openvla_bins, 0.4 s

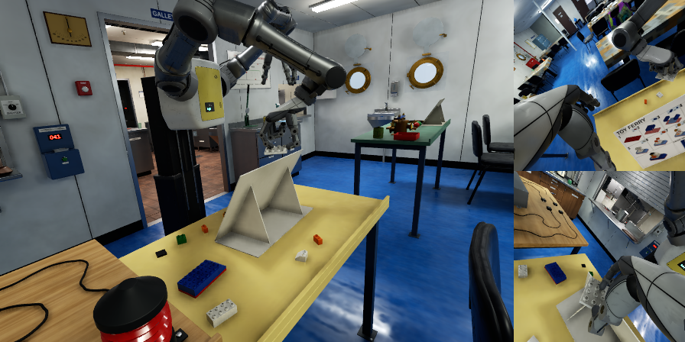R 66 -66 740, 0 96 28, -98 -5 17, 21, tips 15 25 122, 18 75 124, 7 48 69, -11 45 62. L 75 -347 982, 0 94 34, -86 -17 48, 104, tips 9 10 133, 25 -112 135, 6 -113 135, -11 -113 131. Base. Camera 477, -8 -96 -27

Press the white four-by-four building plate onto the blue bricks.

70 141 98 134 208 151 14 128 128 128 128 128 128 128 128 128 128 128 128 128 128 128 128 128 128 255 128 128 128 128 128 128 128 128 128 128 128 128 128 128 128
